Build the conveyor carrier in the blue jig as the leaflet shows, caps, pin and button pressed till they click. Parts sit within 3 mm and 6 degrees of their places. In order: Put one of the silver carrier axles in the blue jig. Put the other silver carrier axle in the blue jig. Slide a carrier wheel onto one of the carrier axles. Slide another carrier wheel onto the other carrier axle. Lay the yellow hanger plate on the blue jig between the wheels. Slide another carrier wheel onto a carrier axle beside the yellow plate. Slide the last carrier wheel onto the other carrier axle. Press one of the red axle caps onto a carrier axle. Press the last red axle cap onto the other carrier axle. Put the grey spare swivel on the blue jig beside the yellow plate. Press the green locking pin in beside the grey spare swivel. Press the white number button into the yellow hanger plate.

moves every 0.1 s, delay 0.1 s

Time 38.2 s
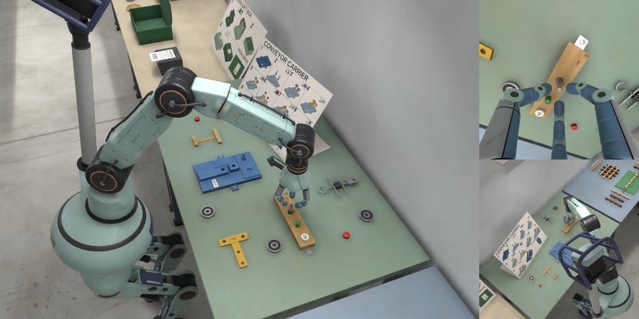C545 R545756454500600501594500534028t500478646i519511646m481511646e465663467

R501500500
hold
R500501500t500504500i497498500m503498500
R500507500t500503499i496498499m504498499
R500514500t500503500i497499500m503498500
R500514500t500503499i496498498m504497498
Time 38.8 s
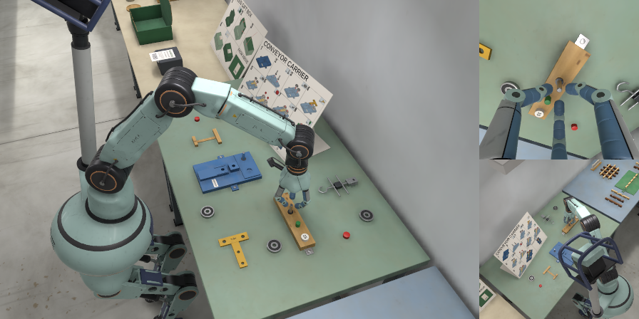C545 R545758454500600500594500534023t500481646i517509646m483510646e465664467

R500511500t500501501i499500501m500499501
Rt500503499i496498498m504497498
R500502500t500499501i502501501m498501501
Ri501501501m499501501
hold
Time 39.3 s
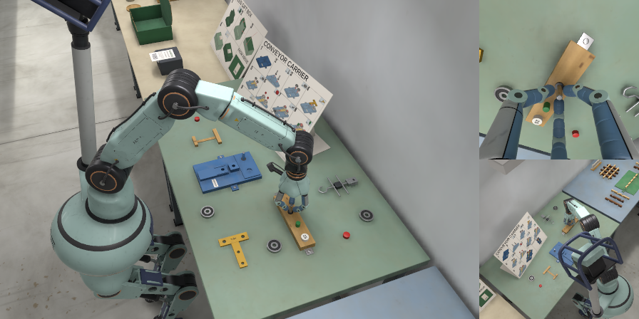C545 R545762454500600500594500534017t500483646i514508645m486508645e466665467

Rt500505500i497498501m503499501
Rm504498500
Rt500505500i496497500m505497500
Rt500505500i495497500m505497500
Rt500505500i495497500m505497500
Rt500505500i495497500m505497500
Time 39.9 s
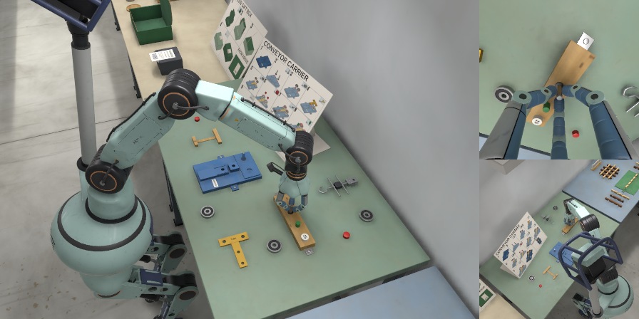C545 R545762454500600500594500534009t500488647i511506647m489506647e466665467

Rt500503498i496498497m504497497
Rt500507495i490494493m510494493
Rt500511493i485491489m515491489
Rt500512493i485491490m515492490
Rt500511494
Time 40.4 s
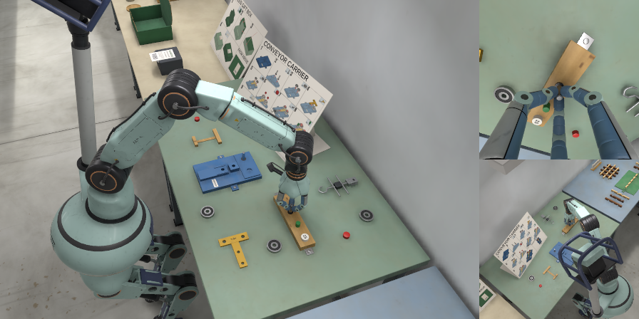C545 R545762454500600500594500534005t500490646i509505646m491505646e466665467

hold
R500499500
R500493501
R498485502499500499500
R492476510497500494500
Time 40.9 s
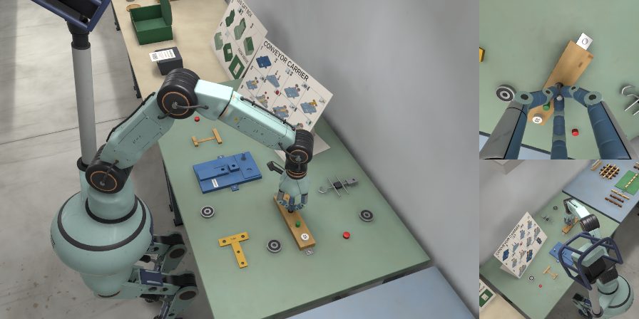C545 R545760454501600500594499534004t500490646i509505646m491505646e466665467

R486470519496500487500
R478472529495500482500
R472480537496500480500
R469488541499500483500
R470494541503499489500
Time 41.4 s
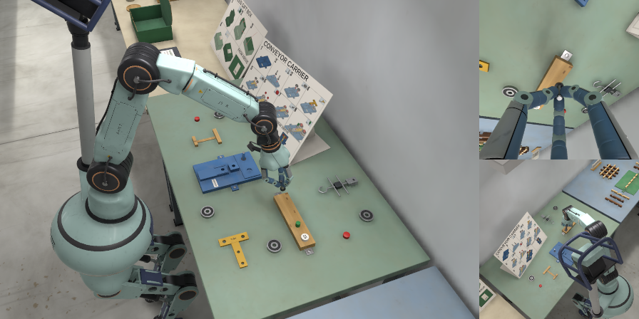C545 R535748468529595493590475535004t500490646i509505646m491505646e442650473

R471499541505499498500
R471502541506499507500
R473507542505499515500
R475513540504500520500
R480522534501500521500
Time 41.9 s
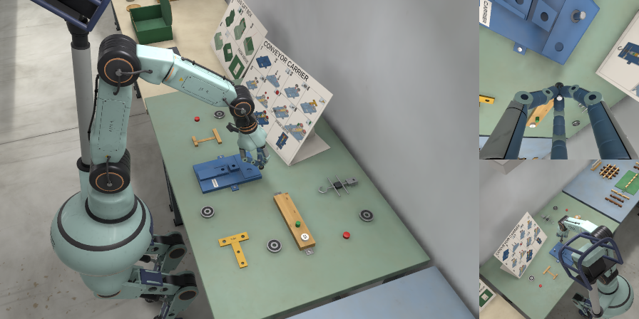C545 R518749491522598501592479534004t500490646i509505646m491505646e429646475

R486527524499500518500
R492525513500500512500
R497518504
R499509500
hold
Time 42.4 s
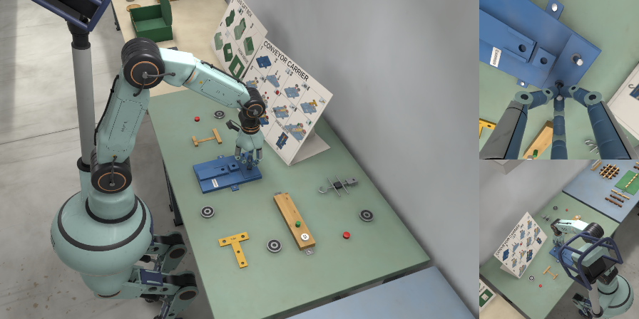C545 R512761499500600500594500534004t500490646i509505646m491505646e442651480

hold
R501503500
R501506500
R501506500
R500505500
R500504500
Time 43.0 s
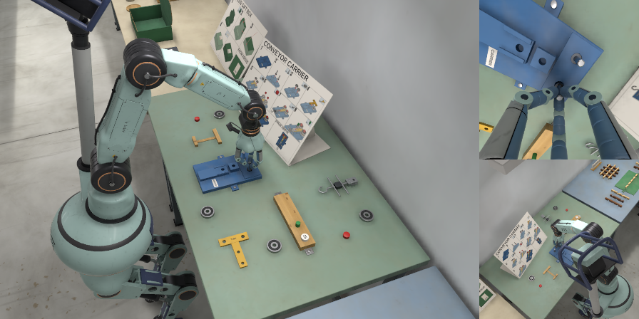C545 R513763499500600501594500534004t500490646i509505646m491505646e443651480

R500504500
hold
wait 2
R500501500t500508496i489493494m510494494
Rt500503499i496498498m504498498
Rt500499500i501501500m499501500
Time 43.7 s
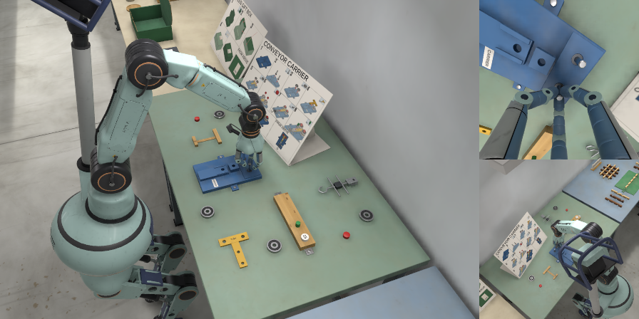C545 R513764499500600501594500534004t500490646i509505646m491505646e444652480

Rt500497500i503502500m497502500
Rt500495500i504502500m496502500
Rt500482500i515509500m485509500
R500494500t500475500i521512500m478513500
R499487502500500499500
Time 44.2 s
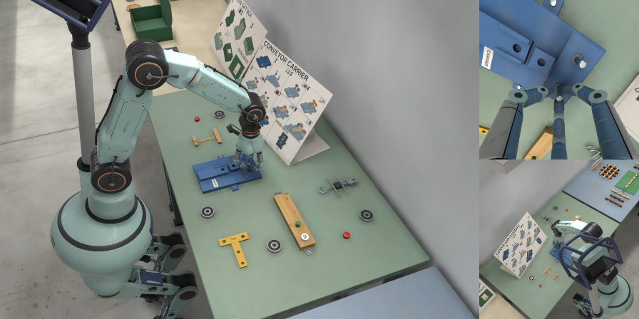C545 R513764499500600501594500534026t500478647i518510647m482510646e444652480

R495479511501500495500m489506500
R491475521503500490500
R487476530508500484500
R484481536513499479500
R483486540515499480500
